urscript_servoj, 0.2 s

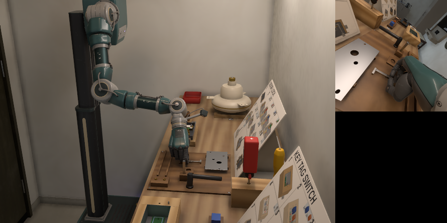R joints 7 29 0 77 -12 -74 93, 476 -495 0, 14 -6 -99, 3 -100 7, 0, tips 18 35 106, 19 56 108, 6 44 67, -9 40 59, -21 40 54. Torso joints 891. Base. Camera 611 -1783 693, -15 93 -35, 99 15 -2
servoj([0.1155, 0.5114, -0.0059, 1.3363, -0.2079, -1.2959, 1.6160])
rq_move(255)
set_thumb([0.018, 0.035, 0.106])
set_index([0.019, 0.056, 0.108])
set_middle([0.006, 0.044, 0.067])
set_ring([-0.009, 0.040, 0.059])
set_little([-0.021, 0.040, 0.054])
set_torso([0.891])
set_base([0.000, 0.000, 0.0000])

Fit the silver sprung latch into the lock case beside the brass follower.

servoj([0.1130, 0.5154, -0.0013, 1.3520, -0.2036, -1.3082, 1.6092])
set_thumb([0.018, 0.040, 0.104])
set_index([0.020, 0.052, 0.106])
set_middle([0.006, 0.044, 0.065])
set_ring([-0.010, 0.041, 0.057])
set_little([-0.021, 0.040, 0.052])
